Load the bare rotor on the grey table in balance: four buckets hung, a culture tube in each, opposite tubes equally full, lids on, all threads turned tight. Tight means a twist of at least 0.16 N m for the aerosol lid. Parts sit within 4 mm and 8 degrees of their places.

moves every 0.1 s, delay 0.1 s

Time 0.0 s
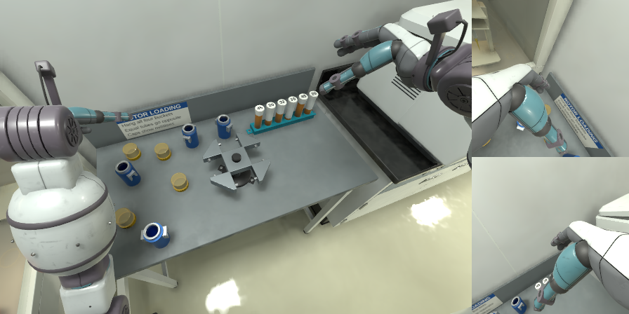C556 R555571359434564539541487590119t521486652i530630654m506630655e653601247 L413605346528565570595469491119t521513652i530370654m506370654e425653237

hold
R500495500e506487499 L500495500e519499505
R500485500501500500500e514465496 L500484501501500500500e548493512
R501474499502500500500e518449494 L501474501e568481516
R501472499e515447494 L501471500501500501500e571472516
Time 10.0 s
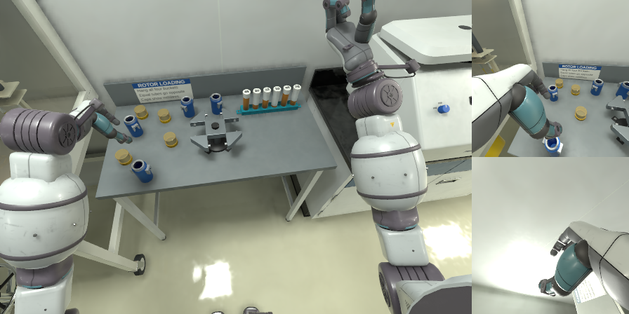C556 R561538388482403516462522590040t522516653i522599654m509554593e590648261 L413625356528592528559507419041t522484653i522400654m508445593e398647229

R533490508492506524500e495500506 L501511499499514509500
R521501501484499522500e545488493 L502509499500512507500
R515509497480495521500e561482489 L503508498500511507500
R515516498485492524500e526493489 L502508498500512508500
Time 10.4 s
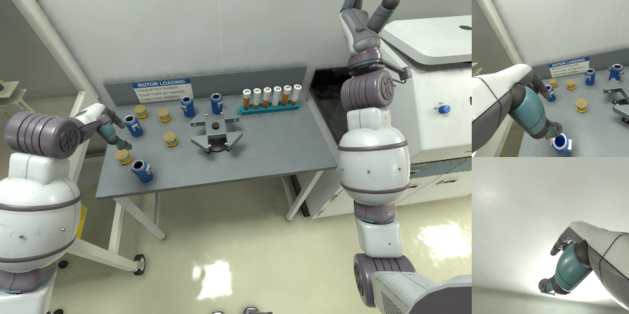C556 R574536392512405528461522590040t522517653i522599654m509554593e593647261 L413629355522595522542511410041t522484653i522400654m508445593e392644225

R515526502491489528500e485509488 L502512499499514509500
R514537503493487533500e466518482 L500515500499515510500
R515545501492486535500e468517477 L500515500499515510500
R515551497490487536500 L502513498499515511500
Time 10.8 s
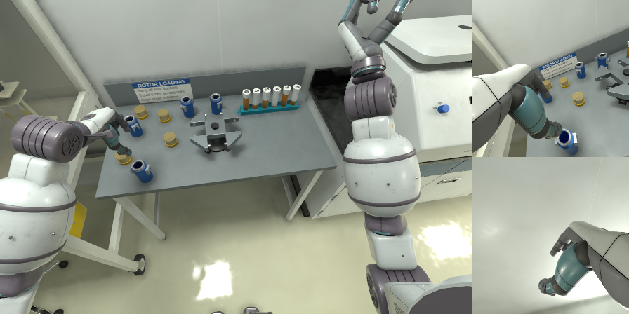C556 R582548393541423549440517578040t522517653i522599654m509554593e593649255 L413634354512598518522515404041t522484653i522400654m508445593e383639223

R514557494487488536500 L503512497500516511500
R510559491484490535500 L502513497500516511500
R506559490482492533500 L501514497499515510500
R502558488479494530500e494504478 L501514497499515510500
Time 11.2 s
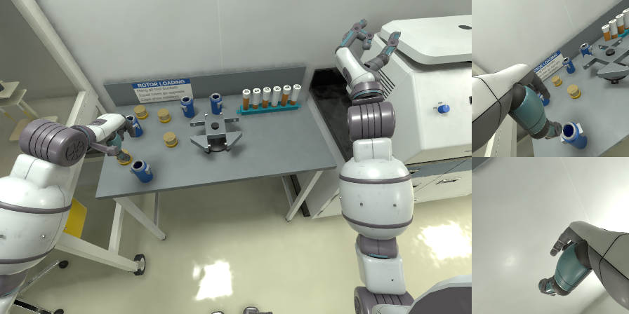C556 R588573392562463569424494565040t522517653i522599654m509554593e586654243 L413640353500599515496515401041t522484653i522400654m508445593e374633221

R500558486476496529500e494503484 L501513497499515510500
R498557483473497529500e496502492 L501513497499515511500
R496555482470498528500e498500500 L501513496499515511500
R495553480468499527500e500499510 L501514496500515511500
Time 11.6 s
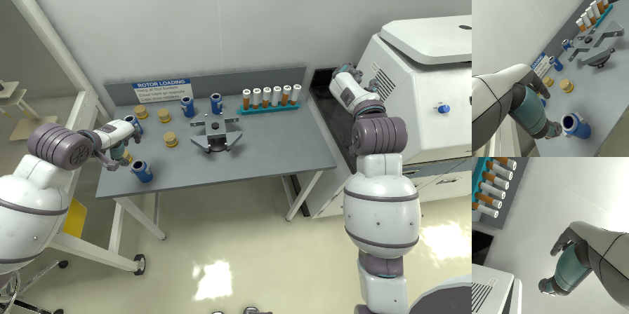C556 R588600386562516577425483564040t522517653i522599654m509554593e584655235 L414645352487598515473511405041t522484653i522400654m508445593e367626220

R494550479466500526500e501498519 L501513497500515511500
R492545478465500523500e503497525 L502514496500514510500
R491535478467500520500e504494530 L501509497500513509500
R493528480471500516500e504495528 L501509497500511508500
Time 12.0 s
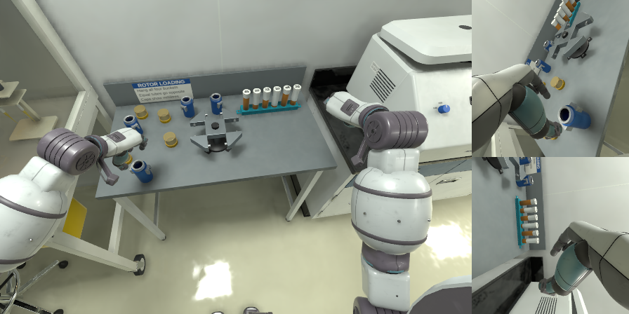C556 R585624375545569557430488570040t522517653i522599654m509554593e584654240 L414651350475595519451505413041t522484653i522400654m508445593e361620220

R494522485477499512500e502496523 L501507498501508506500
R497511492486500507500 L501504499501504504500
R500503498
hold
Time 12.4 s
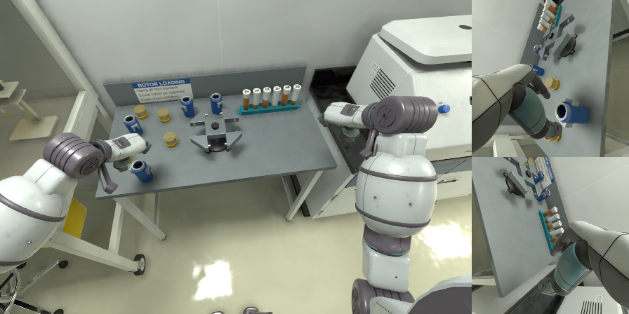C556 R581634367531590531430499572040t522517653i522599654m509554593e585653248 L414654350469592523441500420041t522484653i522400654m508445593e358617221

hold
hold
hold
R500500501
hold
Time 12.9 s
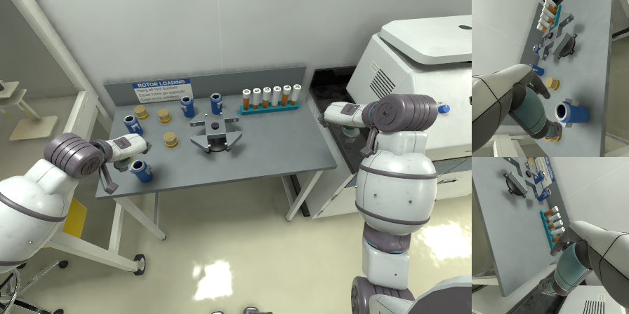C556 R581635367531591529431500572040t522517653i522599654m509554593e585653249 L414654350468592523441500419041t522484653i522400654m508445593e358617221

R500500501
hold
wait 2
L500512498
L500524496t500498500i500502500
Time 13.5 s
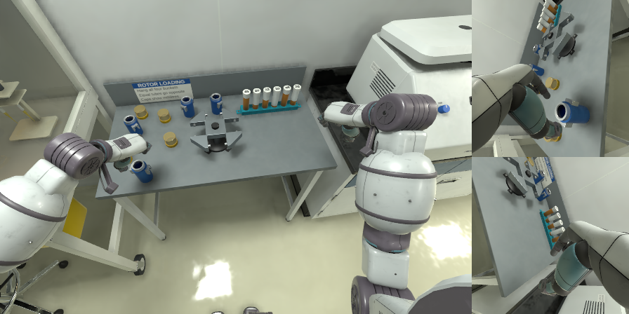C556 R581635368531591529431500572040t522517653i522599654m509554593e585653249 L414654350468592523441500419041t522484653i522400654m508445593e358617221

L500527497t500495500i500505500
L499521499t500495500
L500512500t500496500i500505500
Lt500496500i500504500
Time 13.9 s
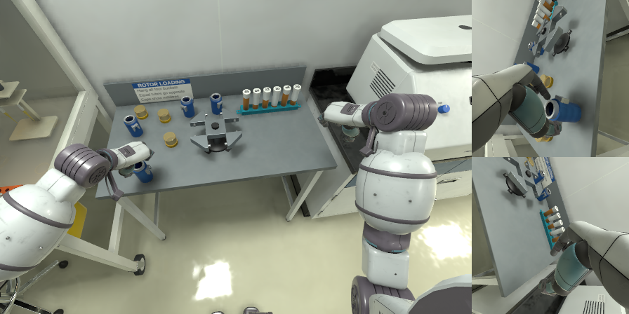C556 R581635368531591529431500572040t522517653i522599654m509554593e585653249 L414663349468592523441500419035t522480653i522404654m508445593e360620218

Li500504500
L500500500t500496500i500504500
Lt500501500i499500500
Lt501493499i501507499m500500498
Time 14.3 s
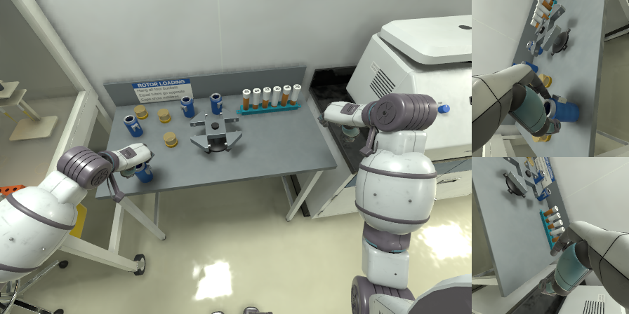C556 R581635368531591529431500572040t522517653i522599654m509554593e585653249 L414665349468592523441500419030t522477653i522408655m508445593e361620217

Lt501484497i502516497m500501496
Lt501477495i503523495
L500497500m500500496
L500482500t501477495i503523495m500500496
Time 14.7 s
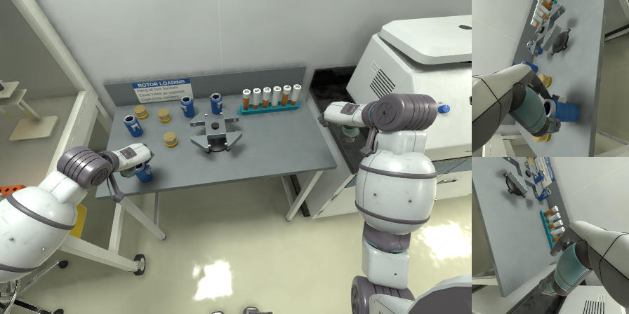C556 R581635368531591529431500572040t522517653i522599654m509554593e585653249 L414665349468592523441500419027t522475653i522410654m508446589e361620217

L501464501500499500500t501477495m500500496
L507449503500497500500m500500496
L516444505499496500500i503522495m500500496
L531450509499496500500
